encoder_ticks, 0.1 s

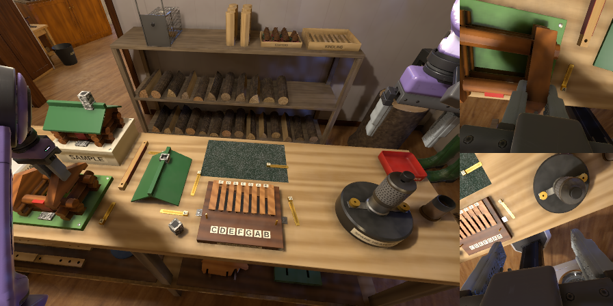R joints 169 21 9 93 7 -96 51, 481 -301 1209, 0 0 -100, -22 -97 0, 94. L joints 131 7 -48 86 60 -75 -41, 456 539 998, -1 -9 -100, 0 -100 9, 27. Torso joints 771. Base. Camera 130 7 1488, 68 7 -73, 10 -100 0
3974,2282,2146,3104,2129,960,2628,94,3539,2133,1499,3026,2727,1197,1578,27,771,0,0,2048

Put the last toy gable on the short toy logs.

3975,2283,2145,3105,2128,960,2627,94,3527,2171,1515,3007,2733,1190,1570,18,772,0,0,2048
